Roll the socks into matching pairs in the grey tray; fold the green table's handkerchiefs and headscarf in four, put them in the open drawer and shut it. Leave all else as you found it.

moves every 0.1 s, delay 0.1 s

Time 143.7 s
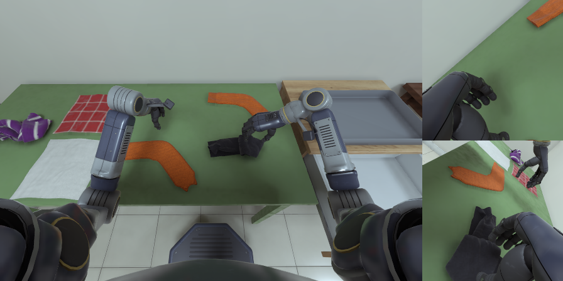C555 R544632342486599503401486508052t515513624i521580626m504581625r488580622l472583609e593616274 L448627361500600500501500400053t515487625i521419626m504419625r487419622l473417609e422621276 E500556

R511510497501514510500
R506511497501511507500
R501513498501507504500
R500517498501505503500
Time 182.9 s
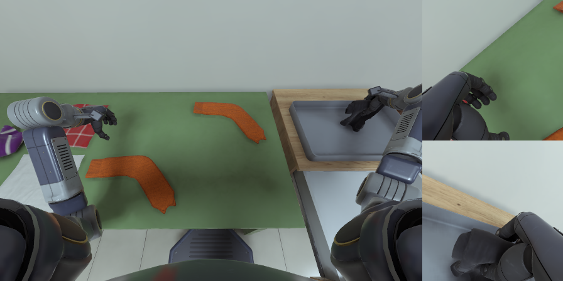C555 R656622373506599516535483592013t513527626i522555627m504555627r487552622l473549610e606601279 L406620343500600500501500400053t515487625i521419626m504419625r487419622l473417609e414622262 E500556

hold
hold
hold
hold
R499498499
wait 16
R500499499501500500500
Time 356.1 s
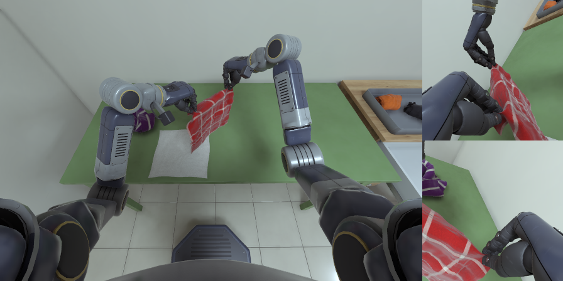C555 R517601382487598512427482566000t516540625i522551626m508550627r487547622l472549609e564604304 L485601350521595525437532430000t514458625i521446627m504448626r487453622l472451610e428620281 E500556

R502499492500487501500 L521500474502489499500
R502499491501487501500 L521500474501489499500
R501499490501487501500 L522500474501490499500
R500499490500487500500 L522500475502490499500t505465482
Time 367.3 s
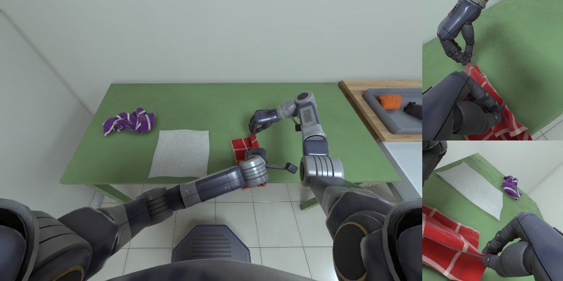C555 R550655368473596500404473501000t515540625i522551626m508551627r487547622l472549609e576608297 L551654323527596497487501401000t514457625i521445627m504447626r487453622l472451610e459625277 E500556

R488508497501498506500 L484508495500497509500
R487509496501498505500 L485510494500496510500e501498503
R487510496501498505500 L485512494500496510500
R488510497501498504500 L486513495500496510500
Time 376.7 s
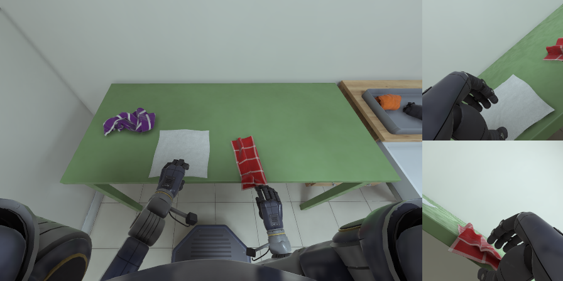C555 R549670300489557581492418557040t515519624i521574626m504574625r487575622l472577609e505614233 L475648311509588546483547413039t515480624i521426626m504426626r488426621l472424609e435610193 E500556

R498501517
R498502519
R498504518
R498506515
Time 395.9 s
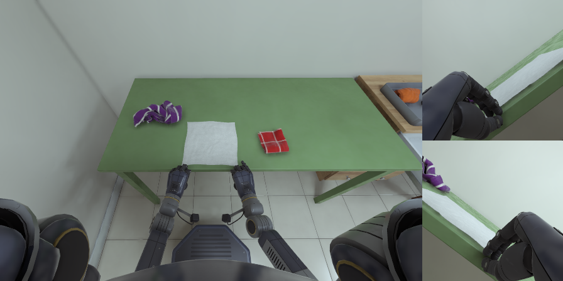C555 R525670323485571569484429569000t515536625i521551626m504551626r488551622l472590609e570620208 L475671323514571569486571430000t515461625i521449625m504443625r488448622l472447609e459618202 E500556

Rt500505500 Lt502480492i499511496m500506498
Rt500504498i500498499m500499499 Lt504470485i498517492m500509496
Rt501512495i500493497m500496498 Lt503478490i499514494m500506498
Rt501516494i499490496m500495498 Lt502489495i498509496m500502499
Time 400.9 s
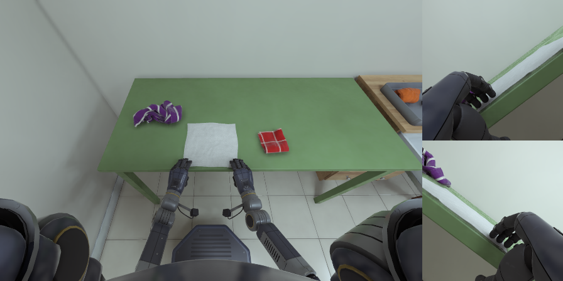C555 R526677329485571569484429569061t515510624i521586625m504586626r488583622l473582611e569624214 L473677328514571569486571431064t515493625i521414625m504414625r487418621l473417611e459623208 E500556

R499498496t500504500i500495500m500495500r500495500l499504498 L500498496t500497500i500505500m500505500r500505500
R500497497t500504500i500495500m500495500r500495500l499508498 L500498496t500497500i500505500m500505500r500505500
R500497497t500504500i500495500m500494500r500495500 L501498497t500496500i500505500m500505500r500505500
R499497497t500504500i500495500m500494500r500495500 L501498497i500505500m500505500r500505500
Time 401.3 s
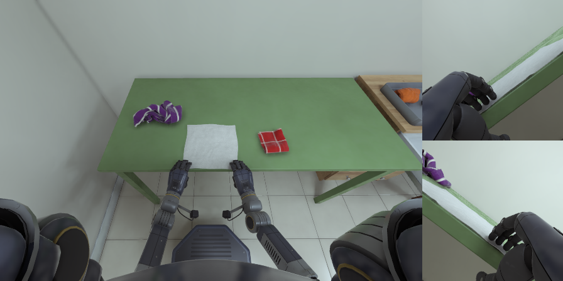C555 R526676327485571569484429569051t515515624i521581625m504581626r488577622l473584611e569623213 L474676327514571569486571431056t515490625i521419625m504419625r487423621l472410609e460622207 E500556

R499498497t500504500i500495500m500494500r500495500 L500497496t500496500i500505500m500505500r500505500
R499498497t500504500i500495500m500494500r500495500 L500497496t500496500i500505500m500505500r500505500
R499498496t500504500i500495500m500494499r500495500 L500498497t500496500i500505500m500505500r500505500
R500498496t500504500i500494500m500494499r500495500 L500498498t500495500i500505500m500505500r500505500
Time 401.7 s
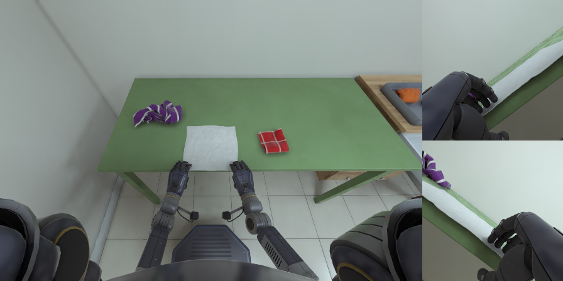C555 R526675326485571569484429569041t515519624i521575626m504575626r488571622l472590609e569622211 L474675325514571569486570430046t515485625i521425625m504425625r487429621l472410609e460621205 E500556

R500497497t500504500i500494500m500494500r500495500 L501497498t500495500i500505500m500505500r500505500
R499497498t500504500i500494500m500495500r500495500 L501497497t500495500i500505500m500505500r500505500
R499497498t500504500i500494500m500495500r500495500 L500498497t500495500i500505500m500505500r500505500
R499497497t500504500i500494500m500494500r500495500 L500497498t500495500i500505500m500505500r500505500
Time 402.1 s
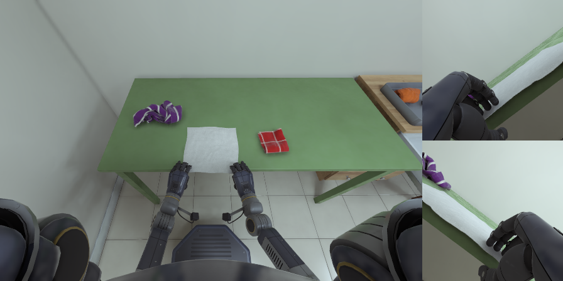C555 R526674325485571569484429569030t515524625i521568626m504569626r488565622l472590609e570622210 L474674324514571569486570430034t515480625i521431625m504431625r487435621l472410609e460620204 E500556

Rt500504500i500493500m500494500r500495500 L500497498t500494500i500506500m500506500r500505500
R500497498t500504500i500493500m500494500r500495500 L500497498t500494500i500506500m500506500r500505500
R500497498t499504500i500493500m500494500r500495500 L500497498t500494500i500506500m500506500r500505500
R499497498t499504500i500493500m500494500r500495500 L500497498t500494500i500506500m500506500r500505500
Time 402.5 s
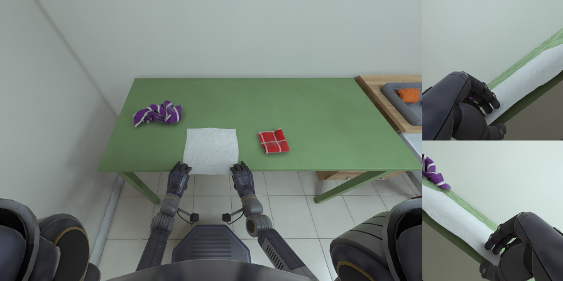C555 R525673324485571569484429569018t516529625i521561626m504562626r488559622l472590609e570621209 L474673323514571569486571431021t515473625i521437626m504437626r487441622l472410609e460619203 E500556

R499497498t500504500i500493499m500494499r500495500 L500497498t500495500i500506500m500506500r500505500
R499496499t500505500i500492499m500493499r500495500 L500496499t500494500i500506500m500506500r500505500
R499496500t500505500i500493499m500494500r500495500 L500496499t500494499i500506499m500506499r500505500
Rt500505500i500494499m500495500r500495500 Lt500494499i500507499m500506499r500505500
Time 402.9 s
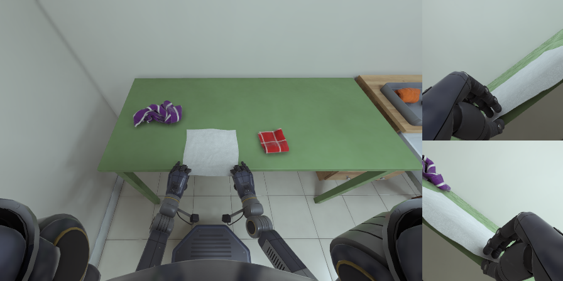C555 R525671323485571569484429569005t515533625i521552626m504555625r488552622l472590609e569620208 L474671323514571569486570430007t515467625i521444626m504444626r487447622l472410609e460618202 E500556

Rt500505500m500495500 Lt500495499i500506499m500506499r500505500
Rt500506499m500495499 Lt500496500m500505500
Rt500508499 L500500500i500504499m500504500
Rt501509497i499496498 Lt500494500
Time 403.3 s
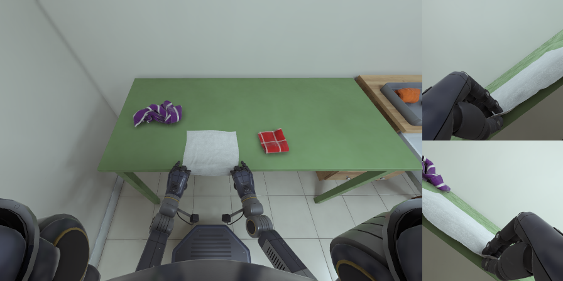C555 R525671323485571569484429569000t515536625i522549625m504550626r488548622l472590609e569620208 L474671323514571569486571431000t515463625i522450626m504451625r487453622l472410609e460618202 E500556

Rt502522491i498489495m500493496 Lt500493500
Rt504534484i497482492m501489494l500499500 Lt500493499i499502499
Rt504535482i497480490m501489494 Lt501483493i498509496m501505497
Rl500499500 Lt503471487i497516493m501509496l500501500
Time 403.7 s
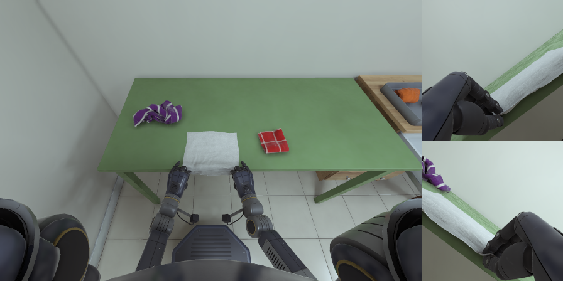C555 R525671323485571569484429569000t515540624i521550625m504548625r488548622l472590609e569620208 L475671323514571569486571431000t515462626i522449626m503452626r487453622l472410609e460618202 E500556

Rl500498501 Lt504463481i497522490m502511494
Ll500502501
Lt503467482i494518491l500503501
Rl500501500 Li496519490
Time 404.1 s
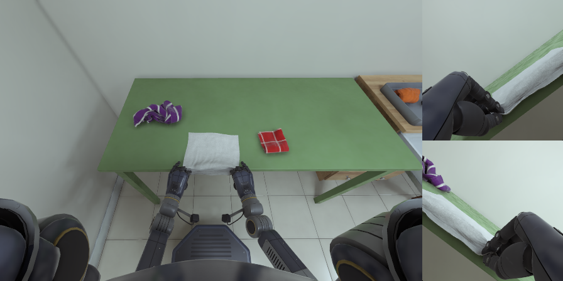C555 R525671323485571569484429569000t516542624i523550625m503546625r488547622l472588610e569620208 L475671323514571569486571431000t515457624i523451625m502454625r487453622l472411609e460618202 E500556

Ll500501500
hold
hold
Li497521490l501500500
hold
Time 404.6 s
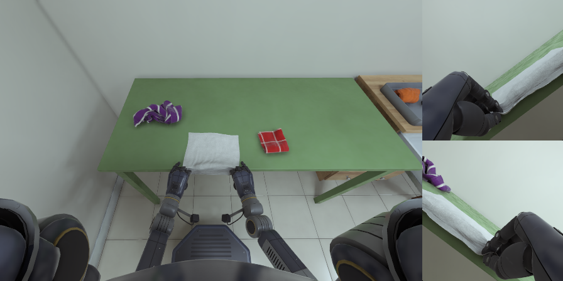C555 R525671323485571569484429569000t516542624i523550625m503546625r488547622l472588610e569620208 L475671323514571569486571431000t514456624i522450626m503454625r487454622l472413610e460618202 E500556

Re495499497
R501499500 L499500501
R501493501497501500500e489497493 L499494504497501501500
R501486502493501500500 L499487506493502501500
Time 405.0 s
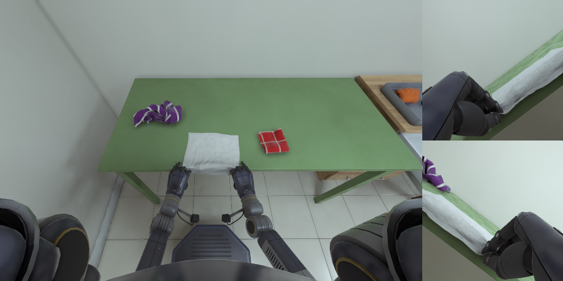C555 R525671323485571569484430569000t516542624i523550625m503546625r488547622l472588610e568620207 L475671323514571568486570430000t514456624i522450626m503454625r487454622l473413610e460618202 E500556

R501482502491501499500 L498483508492502501500
R500480502491501499500 L498482508491502501500
R500481503491500499500 L498482508491502501500
R500483504491500500500 L499483509492501501500
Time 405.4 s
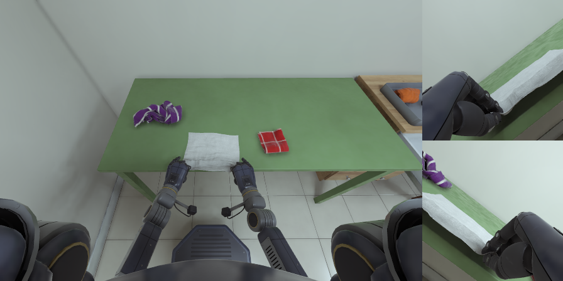C555 R525663324486580559485440578000t516542624i523550626m503546625r488547622l472588610e559618203 L475664326516580558482560422000t514456624i522450626m503454625r487454622l473413610e446620203 E500556

R501485505491501500500 L499485509492501502500
R501484506490500499500t503531484 L499485511491501502500t505469483e463505529
R501481511488500500500 L500482514488500502500e477509534
R502479517486500500500i496479490 L501480516485500502500e495514537
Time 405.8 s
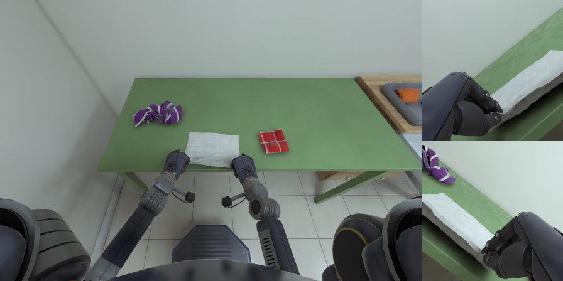C555 R524657326487588546484452587000t516543624i523551626m503546624r488547622l472588610e545618203 L474657330515587546481549415000t514456624i522450626m503454625r487454622l473413610e426622213 E500556

R504480521485499500500e491522542 L503482518484500502500
R505484524484500500500e516529552 L503486521484500502500
R505490526484501500500e534529562 L503490524484500501500
R505494528484501501500 L503494527484500501500
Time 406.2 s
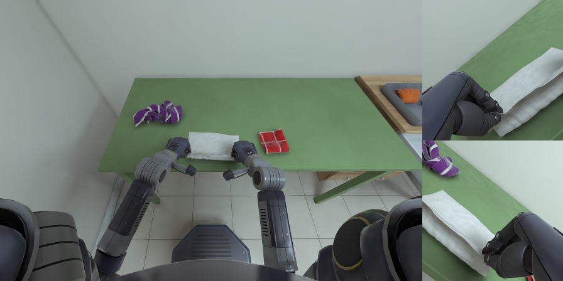C555 R525650335487596524484474595000t515543624i522551626m503546625r488547622l472588610e540627220 L476650338514596524480526406000t514456624i522449626m502454625r487454622l473413610e432630230 E500556

R505496531485501501500 L502497530485500501500
R504498531485501500500 L502499531485500501500
R503500530485501500500 L502500530486499501500
R502502528486501500500 L501501528487498502500
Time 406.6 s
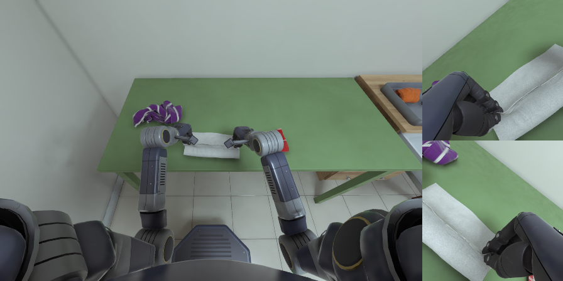C555 R526649347487599501485497599000t515544624i522551626m503546625r488547622l472588610e561633251 L476649351514599500480503402000t514455624i522449626m502454625r487454622l473413610e462632252 E500556

R501507525488501500500 L500507525488498502500
R501511522489502500500 L500511522489498502500e519481536
R501513519491502500500 L500513519491498502500
R501512516493502500500 L500512515493498501500
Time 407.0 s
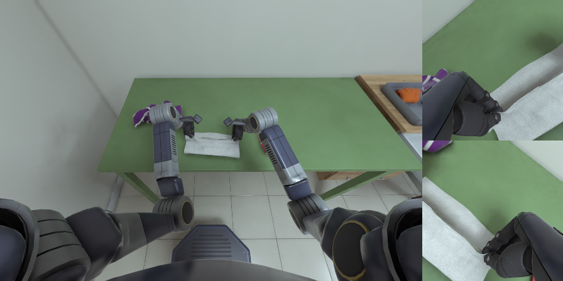C555 R527653358487598483488516598000t515544623i522552626m503546625r488547622l472588610e571626273 L477653361513597481483484403000t514455623i522449626m502454625r487454622l473413610e475623271 E500556

R500507508496501500500 L499507507
L499501501
hold
hold
